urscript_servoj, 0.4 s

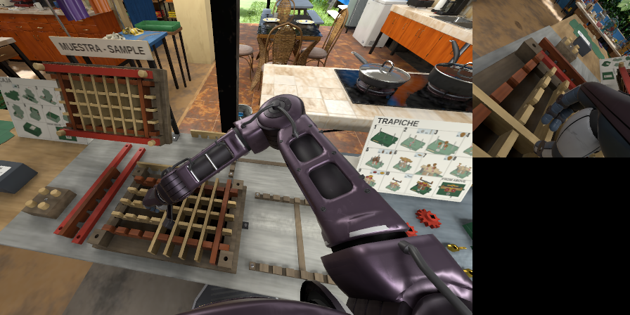R joints 92 0 -117 106 46 -38 58, 365 193 103, 6 1 -100, 28 96 3, 20, tips 12 23 105, 20 55 105, 5 56 105, -9 34 51, -18 34 46. Torso joints 706. Base. Camera 128 -10 603, 64 -8 -76, -12 -99 0
servoj([1.6138, -0.0046, -2.0394, 1.8532, 0.8016, -0.6630, 1.0139])
rq_move(193)
set_thumb([0.012, 0.023, 0.105])
set_index([0.020, 0.055, 0.105])
set_middle([0.005, 0.056, 0.105])
set_ring([-0.009, 0.034, 0.051])
set_little([-0.018, 0.034, 0.046])
set_torso([0.706])
set_base([0.000, 0.000, 0.0000])

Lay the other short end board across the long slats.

servoj([1.6399, -0.0013, -2.0287, 1.8670, 0.8324, -0.6648, 1.0064])
rq_move(194)
set_thumb([0.013, 0.023, 0.105])
set_middle([0.005, 0.056, 0.106])
set_ring([-0.008, 0.034, 0.055])
set_little([-0.018, 0.032, 0.050])
